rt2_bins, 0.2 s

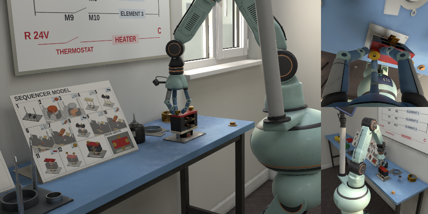R 343 162 128, 0 0 -100, -22 -98 0, 31, tips 0 -24 147, 20 12 147, -20 11 146. Base. Camera -562 1434 445, 60 -77 -19, -79 -61 -4

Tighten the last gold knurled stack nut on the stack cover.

0 128 128 128 128 128 218 197 128 127 128 129 129 128 128 128 128 128 128 128
